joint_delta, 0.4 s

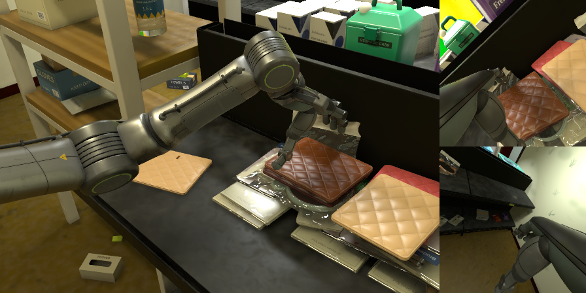R joints 48 72 116 74 -108 38, 569 -451 339, 0 0 -100, 100 0 0, 114, tips 18 -13 147, 25 124 148, 5 125 149, -15 125 145, -33 123 122. L joints 48 51 65 21 -92 31, 749 676 133, -7 0 -100, -71 -70 5, 114, tips 17 42 126, 25 -153 126, 5 -154 127, -15 -154 123, -37 -149 99. Torso joints 782. Camera 631 -45 629, -7 83 -55, 100 4 -7

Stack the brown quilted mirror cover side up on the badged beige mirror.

R500501500501501501500 L522485465488524486500t500501500i500500500m500500500r500500500l500500500
